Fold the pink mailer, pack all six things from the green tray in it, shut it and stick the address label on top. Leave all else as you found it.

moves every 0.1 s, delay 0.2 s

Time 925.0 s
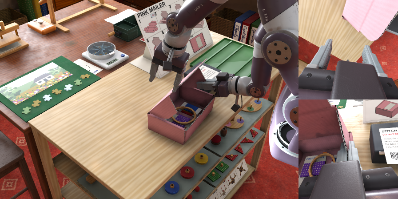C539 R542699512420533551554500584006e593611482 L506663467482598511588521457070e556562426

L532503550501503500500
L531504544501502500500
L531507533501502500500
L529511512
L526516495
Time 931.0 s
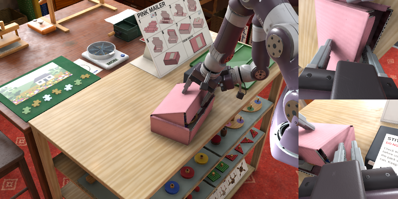C539 R543704517408538511512501599016e596613511 L534700494472595515583532454071e563584457

L505507495492500486500
L510507493493500487500
L514506491495500490500
L515505490
L514505492498500497500
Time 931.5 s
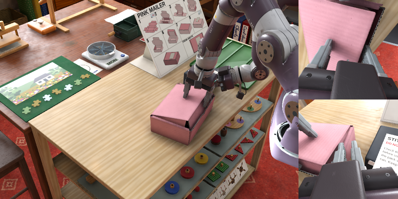C539 R543704517408538511512501599016e596613511 L538702492491599505587510452070e559586457

L509508494
L504510497
L501507498
hold
hold
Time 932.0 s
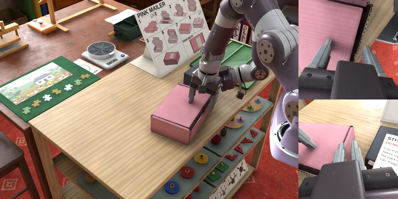C539 R543704517408538511512501599016e596613511 L542706490493600504587508451070e560588458

R506490502500501497520 L497486496501500502500
R512476504502500496500 L492473493502500504500
R516471505508498494500 L481469490503500504500
R518478503515496490500 L470476487502500503500
R517487503521494486500 L458485486
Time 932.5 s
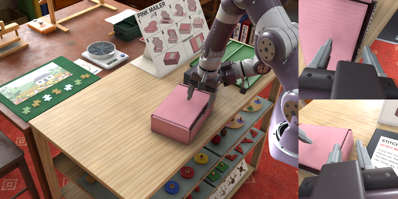C539 R546698519410542512512499599036e599607511 L539699488490599506587512452070e560583455

R517494503526492482500 L450490485
R518496503528492481500 L447492485
R521496504529492480500 L448492485
R525499504531491479500 L457493487
R529502505534491477500e498490483 L468495490
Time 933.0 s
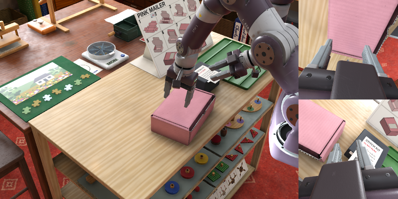C539 R556693521422558522494457590036e605592505 L515692481489599507586514451070e550580446

R535506506537490475500e490499486 L482497494e491503498
R537508507538490474500 L493499498
R527507505525493482500
R512502502510498493500
hold
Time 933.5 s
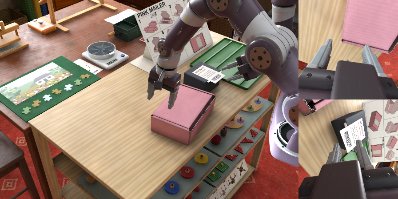C539 R572696524442565549453424545036e604589497 L504691477488599507586514452070e543581442

R500499500
R500499500501500500500
hold
hold
L500500499
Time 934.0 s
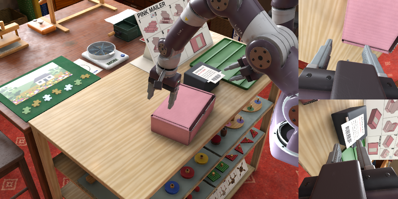C539 R573696524443564551452423543036e603590496 L504691477488599507586514452070e543581442

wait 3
R494508503502500503500
R488517508505499506500
R487519510505499505500
R488515511
R488512511
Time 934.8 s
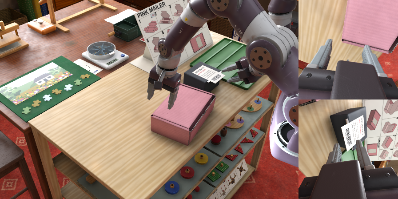C539 R569701527439559553456419539036e600599499 L503691477488599507586514452070e543582442

R489511510
R493507506
hold
hold
hold
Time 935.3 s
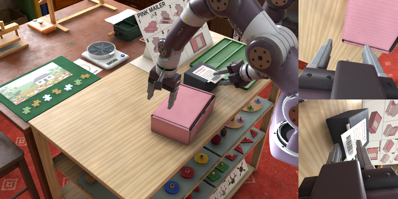C539 R564707532439558554457418538036e597604501 L503691477488599507586514452070e543582442

R501497499500500501464
R501496499
R500495500
R501499499
R502501498
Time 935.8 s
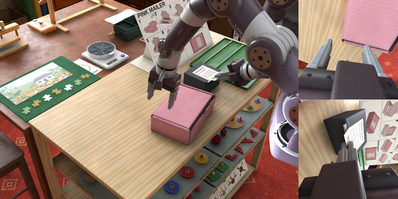C539 R564704532437555555459417537001e598603501 L504691477488599507586514452070e543582442

R503500497498500497500
R502493499
R500484500
R498477502
R497474503
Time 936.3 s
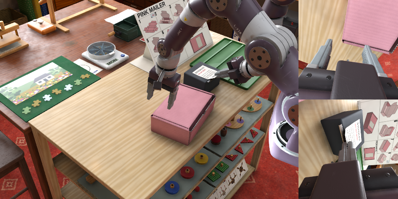C539 R563700532438557554457418538000e600598501 L503691477488599507586514452070e543582442

R495468503501500501500
R494465500502500502500
R487471488502497503500
R478480475502495503500e493488482 Le501500500
R471489464502492503500e484496479
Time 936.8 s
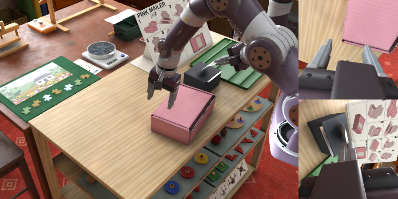C539 R560685532436555554458417536000e605584495 L503691477488599507586514452070e543582442

R466495458502491502500
R465498455502491502500
R466499454501491503500
R469501454501493503500
R470504453501495502500
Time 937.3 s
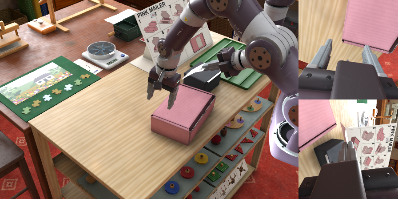C539 R543682511427551546457414527000e597584482 L503691477488599507586514452070e543582442

R472506452501497502500
R475507455501498502500
R485504471501499502500
R495502489 L501499500
hold
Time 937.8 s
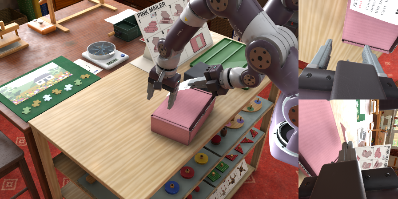C539 R530685489424547544459412523000e590590467 L503691477488599507586514452070e543582442

hold
hold
hold
R501499500
hold
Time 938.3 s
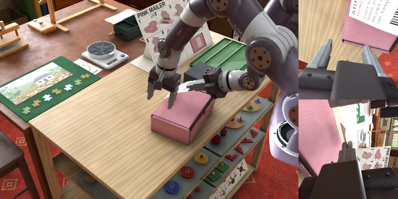C539 R530685489423547544459412523000e590591467 L503691477488599507586514452070e543582442

R501499501
hold
hold
hold
R501506499 L499498510
R501513498500501501500 L498496520500501501500
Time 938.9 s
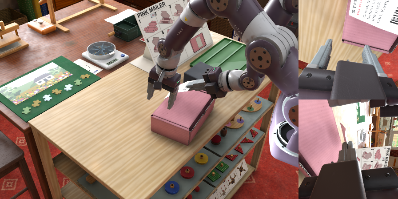C539 R530685489423547544459412523000e590591467 L503691477488599507586514452070e543582442

R503515498501501502500 L504497525
R505514497 L512499527500501500500
R507514496501500502500 L517504528
R509515495502500503500 L518509529
R510519495502500503500 L516517525
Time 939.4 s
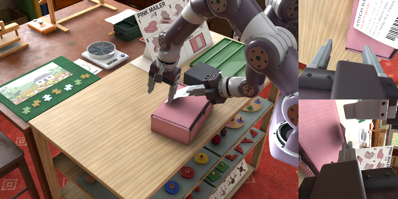C539 R530692488423545545461411523000e587599464 L506690488488599507586514450070e546586448

R508520495 L512522519
R505513497500500501500 L507523511
R503504498 L504521504
L502516500
L501511499
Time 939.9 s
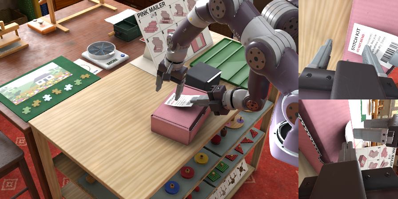C539 R534700487421541546465409521000e585607461 L511701499488599506586514450070e547595456

L501508499
hold
hold
hold
R501499500500500500500
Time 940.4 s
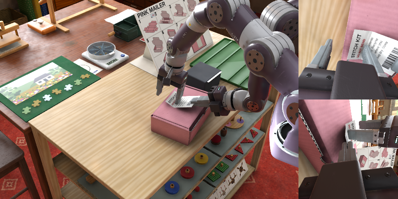C539 R534700486421542546464409521000e585607461 L512703499489599506586513450070e546597456

hold
hold
hold
R501499500500500501526
hold
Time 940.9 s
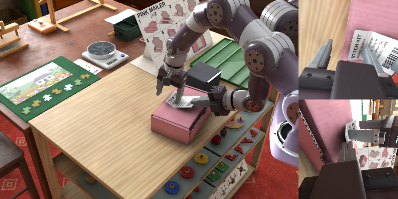C539 R534700486422542546464409521000e585607461 L512703499489599506586513450070e546597456

hold
L500504500
R501499500
R508494498500500498500
R519489496498500497500
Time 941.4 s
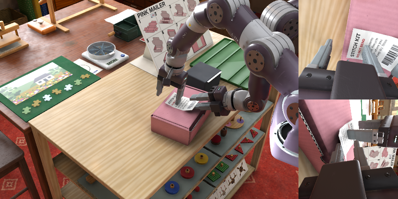C539 R534700486421541546465409521026e585608461 L512704499489599506586513450070e546597457

R524486502497500496500
R523486512497500495500
R521486526497500494500 L501496500
R520485537497500494500 L503486499
R520485543497500495500 L512481494
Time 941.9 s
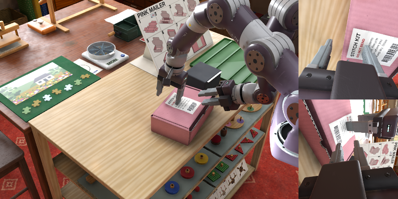C539 R543695488424547544459412524026e589599462 L512704499489599506586513450070e546597457

R520485544497501495500 L523483486
R520485544497501495500 L529493482
R520485545498500494500 L528502482
R519485545498500494500 L519511488
R518486544497501495500 L509517494
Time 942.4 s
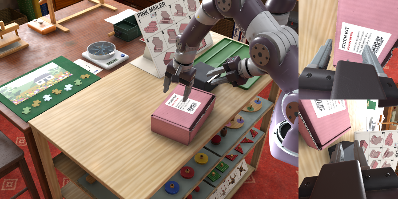C539 R554687511430559540450419530026e600583489 L521698493487599507586515450070e552586454

R513490531498501496500 L503517498
L501512498
L500507498
R500500499
hold
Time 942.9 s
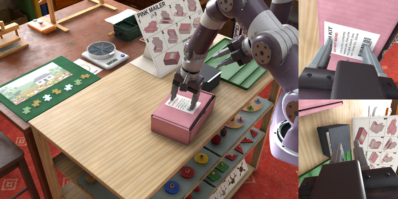C539 R560682527434565538444424533026e608577498 L525704491488599507586514450069e552589456

hold
hold
hold
R500499499
R499499498
hold
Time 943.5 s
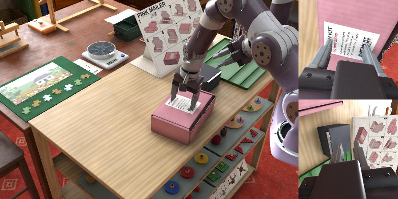C539 R560682527434565538444424533026e608577498 L525704491489599506586513450069e552590456

hold
hold
L500493498
L500480497
R501499499 L498471493
L496471484
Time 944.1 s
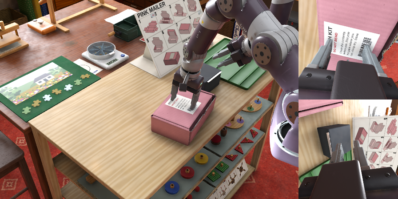C539 R559683526434565538444424533026e608577498 L525702491489599506586513450070e553587454

L492474474
L488476465
L485478461
L485478460
L485478459
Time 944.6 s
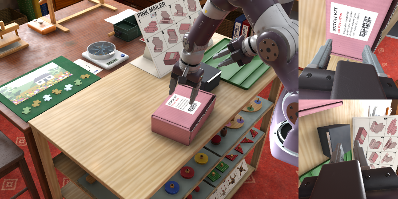C539 R560682526434565538444424533026e608577498 L522690481487599507586515450070e553576445

L486479462
L491487475
L497495490
hold
hold
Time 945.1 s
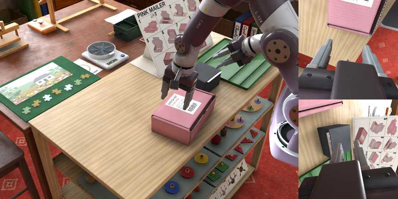C539 R560682526434565538444424533026e608577498 L515680462488599508586514450070e552567431

hold
hold
hold
hold
hold
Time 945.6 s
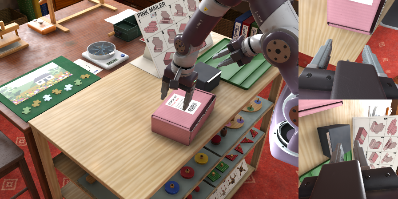C539 R559682526434565538444424533026e608577498 L515680463488599507586514450070e552567431

hold
hold
hold
hold
hold
